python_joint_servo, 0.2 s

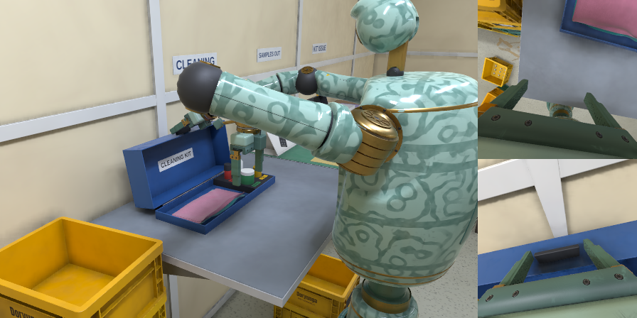R joints 105 7 -120 53 -133 45 -118, 771 -94 248, 84 1 -54, 1 -100 0, 98. L joints 119 34 -109 122 -103 91 -123, 370 119 217, 1 0 -100, 1 -100 0, 110. Torso joints 386. Base. Camera -111 943 587, 50 -80 -32, -85 -53 0
right.servo_j([1.829, 0.122, -2.088, 0.922, -2.329, 0.791, -2.057])
right.gripper.move(0.098)
left.servo_j([2.071, 0.596, -1.894, 2.127, -1.794, 1.585, -2.152])
left.gripper.move(0.110)
torso.move(0.386)
base.move(0.000, 0.000, 0.000)

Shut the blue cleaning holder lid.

right.servo_j([1.815, 0.110, -2.085, 0.890, -2.322, 0.776, -2.067])
